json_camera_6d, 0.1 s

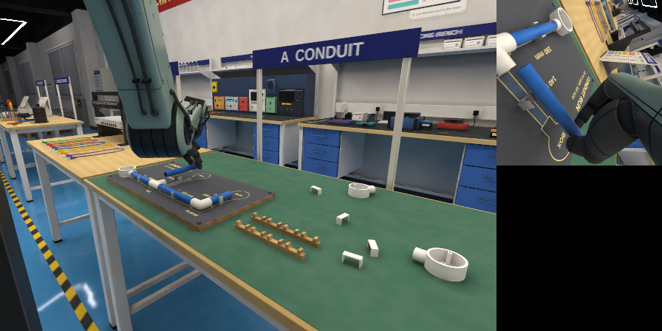R -197 -6 1027, 30 76 57, -73 -21 66, 6, tips 19 37 148, 21 70 150, 8 54 76, -13 52 68. Camera 337, -1 -96 -27
{"arm": {"position": [-0.197, -0.006, 1.027], "rotation": [-0.620, 0.610, -0.493, -0.726, -0.209, 0.655], "gripper": 0.006, "thumb": [0.019, 0.037, 0.148], "index": [0.021, 0.070, 0.150], "middle": [0.008, 0.054, 0.076], "ring": [-0.013, 0.052, 0.068]}}

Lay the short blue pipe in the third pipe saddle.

{"arm": {"position": [-0.196, -0.001, 1.028], "rotation": [-0.622, 0.610, -0.491, -0.727, -0.216, 0.652], "gripper": 0.000, "thumb": [0.023, 0.056, 0.143], "index": [0.025, 0.051, 0.143], "middle": [0.008, 0.054, 0.076], "ring": [-0.013, 0.052, 0.068]}}
